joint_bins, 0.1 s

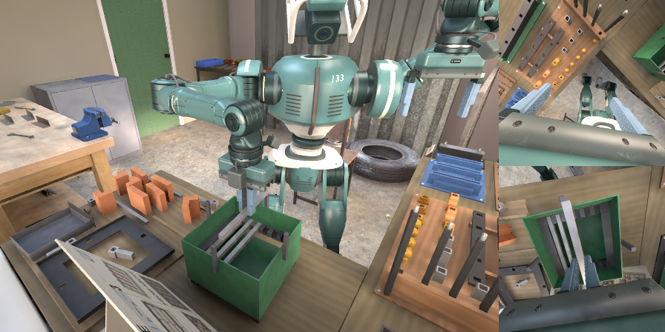R joints 98 35 -93 89 -83 92 78, 502 -157 212, -1 0 -100, 40 92 -1, 11. L joints -13 134 40 114 -43 89 -136, 340 242 395, 0 0 -100, 0 -100 0, 110. Torso joints 422. Base. Camera 972 -78 574, -87 -14 -48, -14 99 -2

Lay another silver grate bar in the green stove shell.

125 127 126 128 125 125 129 0 128 128 128 128 128 128 128 255 128 128 128 128
